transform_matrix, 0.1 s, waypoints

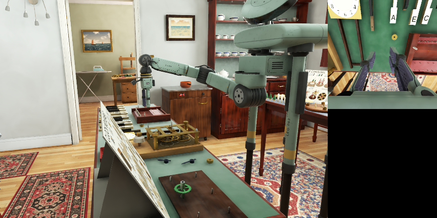R 628 -389 152, -1 2 -100, 2 -100 -2, 37. Base. Camera 865 943 415, -24 -95 -22, -97 25 -2
matrix: 1.000 0.024 -0.006 0.628 0.024 -1.000 0.016 -0.389 -0.006 -0.017 -1.000 0.152; gripper: 0.037
base: 0.000 0.000 0.000

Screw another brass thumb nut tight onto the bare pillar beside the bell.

matrix: 0.949 0.315 -0.002 0.649 0.315 -0.949 -0.003 -0.426 -0.003 0.003 -1.000 0.121
